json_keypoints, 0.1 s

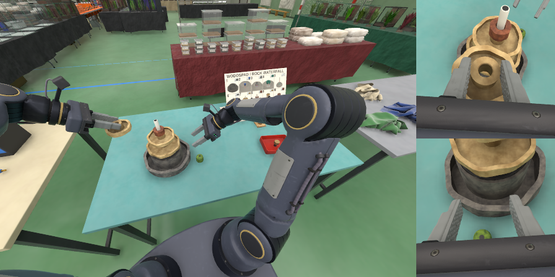R 465 -129 145, 18 75 -64, 97 -23 0, 57. L 512 139 287, 19 -74 -64, -97 -25 0, 35. Base. Head -21 47. Camera 47 -29 606, 63 -25 -73, -37 -93 0
{"right": {"points": [444.1, -218.9, 222.1, 427.7, -120.1, 145.5, 502.9, -138.0, 145.3]}, "left": {"points": [489.2, 227.6, 363.9, 485.7, 131.9, 286.5, 539.0, 145.8, 286.5]}, "base": [0.0, 0.0, 0.000], "head": [-0.375, 0.820]}

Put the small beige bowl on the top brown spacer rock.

{"right": {"points": [432.5, -237.0, 183.0, 415.9, -138.6, 105.9, 491.1, -156.5, 105.7]}, "left": {"points": [490.1, 178.6, 379.8, 491.0, 83.7, 302.8, 535.7, 95.4, 302.8]}, "base": [0.1, 0.1, 0.000]}
